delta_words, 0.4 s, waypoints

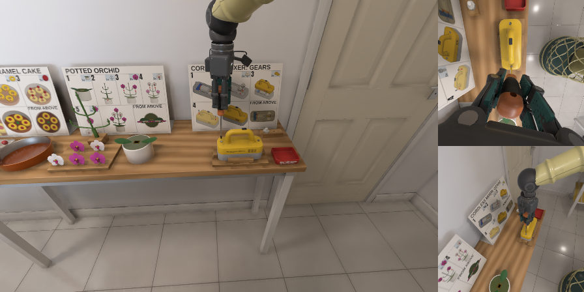R 9 265 589, -1 100 0, -25 0 -97, 30. Camera 514, 0 61 79, 100 0 0

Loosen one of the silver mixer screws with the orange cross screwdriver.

R left 1 down 9 near 1 close 9
